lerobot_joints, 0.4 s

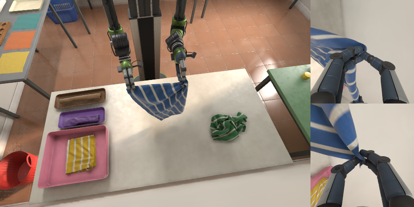R joints -10 3 132 -3 -89 3, 619 -140 463, 99 10 -7, 7 1 100, 0, tips 0 -6 145, 12 2 148, -12 3 147. L joints -19 -4 128 134 25 36, 614 115 466, 91 1 -41, 41 -4 91, 0, tips 0 5 142, 12 -7 146, -12 -3 144. Torso joints 766. Base. Camera 1011 -73 1057, -44 5 -90, 15 99 -1
{"right_j1.pos": -10.4, "right_j2.pos": 2.7, "right_j3.pos": 132.1, "right_j4.pos": -3.4, "right_j5.pos": -88.8, "right_j6.pos": 3.2, "right_grip.pos": 0, "right_thumb_x.pos": 0.0, "right_thumb_y.pos": -5.7, "right_thumb_z.pos": 145.3, "right_index_x.pos": 11.5, "right_index_y.pos": 1.9, "right_index_z.pos": 147.5, "right_middle_x.pos": -11.5, "right_middle_y.pos": 2.9, "right_middle_z.pos": 147.2, "left_j1.pos": -19.3, "left_j2.pos": -3.8, "left_j3.pos": 128.3, "left_j4.pos": 134.3, "left_j5.pos": 24.8, "left_j6.pos": 35.6, "left_grip.pos": 0, "left_thumb_x.pos": 0.0, "left_thumb_y.pos": 4.6, "left_thumb_z.pos": 142.3, "left_index_x.pos": 11.5, "left_index_y.pos": -7.0, "left_index_z.pos": 145.8, "left_middle_x.pos": -11.5, "left_middle_y.pos": -3.4, "left_middle_z.pos": 144.1, "t1.pos": 766.1, "forward.pos": 0.0, "left.pos": 0.0, "turn_left.pos": 0.0}

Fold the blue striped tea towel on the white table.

{"right_j1.pos": -10.5, "right_j2.pos": 2.7, "right_j3.pos": 132.2, "right_j4.pos": -3.4, "right_j5.pos": -88.8, "right_j6.pos": 3.2, "right_grip.pos": 0, "right_thumb_x.pos": 0.0, "right_thumb_y.pos": 12.6, "right_thumb_z.pos": 136.3, "right_index_x.pos": 11.5, "right_index_y.pos": -12.6, "right_index_z.pos": 140.2, "right_middle_x.pos": -11.5, "right_middle_y.pos": -12.7, "right_middle_z.pos": 139.6, "left_j1.pos": -19.3, "left_j2.pos": -3.8, "left_j3.pos": 128.3, "left_j4.pos": 134.3, "left_j5.pos": 24.8, "left_j6.pos": 35.5, "left_grip.pos": 0, "left_thumb_x.pos": 0.0, "left_thumb_y.pos": -1.4, "left_thumb_z.pos": 139.3, "left_index_x.pos": 11.5, "left_index_y.pos": 0.8, "left_index_z.pos": 142.5, "left_middle_x.pos": -11.5, "left_middle_y.pos": 0.0, "left_middle_z.pos": 143.0, "t1.pos": 766.1, "forward.pos": 0.0, "left.pos": 0.0, "turn_left.pos": 0.0}
